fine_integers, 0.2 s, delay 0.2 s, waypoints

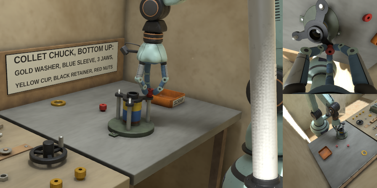R 314 64 126, 0 0 -100, -17 -99 0, 18, tips 0 -17 146, 15 9 147, -16 8 146. Base. Camera -307 941 434, 57 -77 -29, -79 -61 6
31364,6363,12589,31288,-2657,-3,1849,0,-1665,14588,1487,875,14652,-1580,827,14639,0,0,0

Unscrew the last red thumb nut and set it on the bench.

31441,6314,12615,29417,11160,32,477,0,-133,13825,-689,-420,13288,666,-372,13266,-80,2,-2
